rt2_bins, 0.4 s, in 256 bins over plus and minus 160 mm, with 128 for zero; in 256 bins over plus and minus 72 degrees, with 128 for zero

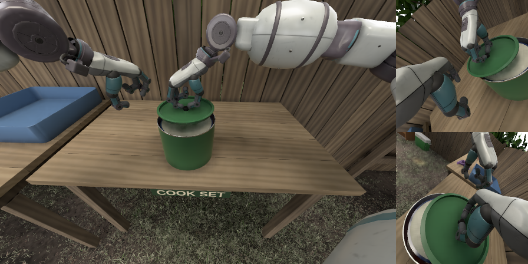R 669 -207 195, 1 -1 -100, 50 87 0, 5, tips 26 39 134, 28 72 136, 9 56 79. L 729 -47 235, 23 -7 -97, -47 87 -17, 31, tips 24 -23 136, 24 -94 137, 9 -54 93. Base. Head -28 39. Camera 254 -40 439, 68 -36 -63, -47 -88 0

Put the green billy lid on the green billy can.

0 106 137 121 126 125 128 255 128 128 128 128 128 128 128 128 128 128 128 128 128 128 128 189 128 128 128 128 128 128 128 128 128 128 128 128 128 128
